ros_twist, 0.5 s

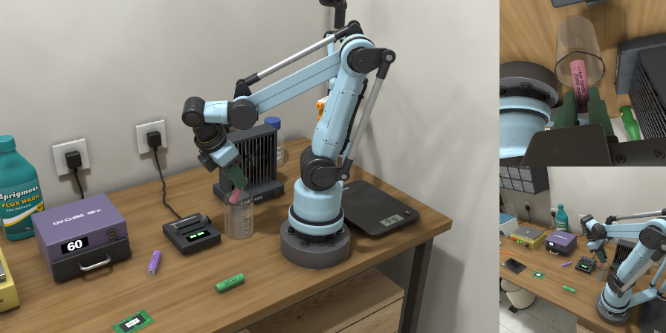R 184 -28 143, -33 -32 -89, 71 -71 0, 17. Camera -74 998 738, 19 -86 -47, -98 -21 -1

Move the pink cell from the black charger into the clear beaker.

twist: {linear: {x: -0.004, y: -0.003, z: -0.102}, angular: {x: 0.14, y: -0.14, z: 0.00}}
gripper: {position: 0.000}
